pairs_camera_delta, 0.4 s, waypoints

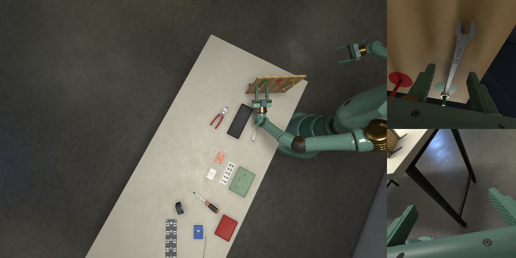R 1049 -530 1531, -91 12 40, 5 -93 37, 110. L 423 -255 1310, -3 -99 -15, -100 4 -2, 50. Base. Camera 1434, 1 -15 -99

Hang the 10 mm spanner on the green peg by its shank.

R: position x=+0 y=+0 z=+0 | L: position x=+1 y=+6 z=-3 rotation rx=+0.1 ry=-0.1 rz=+0.0 grip=+10 | base forward=+0 left=+0 turn_left=+0.0
